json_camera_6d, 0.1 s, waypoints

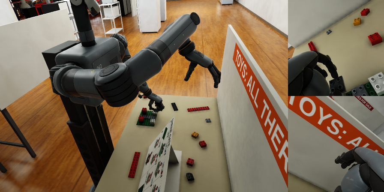R 237 -67 736, 9 83 55, 92 13 -36, 96, tips 17 -13 122, 29 106 123, 6 107 125, -18 107 121. L 91 103 1276, 6 88 47, -99 -1 13, 14, tips 17 -25 108, 26 -66 109, 6 -45 64, -13 -42 56. Base. Camera 1606, -9 -83 -55
{"right": {"position": [0.237, -0.067, 0.736], "rotation": [0.370, -0.538, 0.757, 0.924, 0.133, -0.357], "gripper": 0.096, "thumb": [0.017, -0.013, 0.122], "index": [0.029, 0.106, 0.123], "middle": [0.006, 0.107, 0.125], "ring": [-0.018, 0.107, 0.121]}, "left": {"position": [0.091, 0.103, 1.276], "rotation": [-0.120, 0.473, -0.873, -0.991, -0.007, 0.132], "gripper": 0.014, "thumb": [0.017, -0.025, 0.108], "index": [0.026, -0.066, 0.109], "middle": [0.006, -0.045, 0.064], "ring": [-0.013, -0.042, 0.056]}, "base": [0.000, 0.000, 0.000]}

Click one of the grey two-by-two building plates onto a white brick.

{"right": {"position": [0.237, -0.067, 0.736], "rotation": [0.370, -0.538, 0.758, 0.924, 0.133, -0.358], "gripper": 0.096, "thumb": [0.017, -0.013, 0.122], "index": [0.029, 0.106, 0.124], "middle": [0.006, 0.107, 0.125], "ring": [-0.018, 0.107, 0.121]}, "left": {"position": [0.085, 0.100, 1.288], "rotation": [-0.085, 0.471, -0.878, -0.995, 0.012, 0.103], "gripper": 0.000, "thumb": [0.018, -0.030, 0.106], "index": [0.026, -0.060, 0.106], "middle": [0.006, -0.045, 0.064], "ring": [-0.013, -0.041, 0.057]}, "base": [0.000, 0.000, 0.000]}
